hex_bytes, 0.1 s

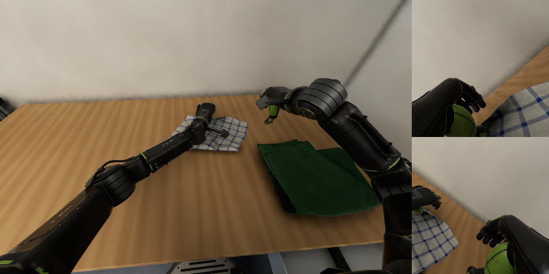R 200 323 425, -2 95 31, -6 -31 95, 49, tips 15 15 124, 21 79 125, 4 79 125, -12 79 121, -28 81 109. L 27 466 597, 16 73 66, -18 68 -71, 27, tips 15 -26 124, 21 -67 125, 4 -68 125, -12 -68 121, -28 -70 109. Base. Head -6 46. Camera 1298, 0 72 69, 100 0 0

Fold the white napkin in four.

8008008008008008007E48008008008008008008008008008008008008008008007CB8117F5800800800B88800800800800800800800800800800800800800800800800800800800800
